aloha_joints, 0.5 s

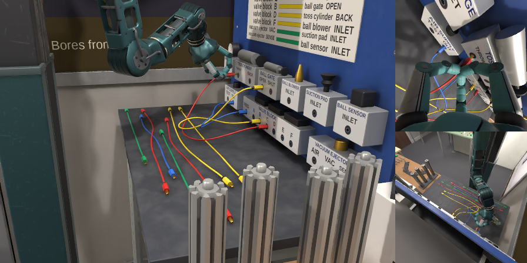R joints -36 3 116 15 -83 87, 457 236 152, 69 -2 -73, 34 -87 35, 1, tips 0 -10 137, 6 3 134, -8 5 137. Torso joints 752. Base. Camera 55 -895 375, 25 91 -34, 97 -26 1
[-0.634, 0.061, 2.017, 0.264, -1.451, 1.526, 0.00, 0.000, -0.010, 0.137, 0.006, 0.003, 0.134, -0.008, 0.005, 0.137, 0.752, 0.000, 0.000, 0.000]

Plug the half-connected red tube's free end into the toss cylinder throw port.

[-0.624, 0.042, 1.997, 0.250, -1.378, 1.478, 0.00, 0.000, 0.004, 0.126, -0.007, -0.005, 0.122, 0.011, -0.006, 0.120, 0.752, 0.000, 0.000, 0.000]
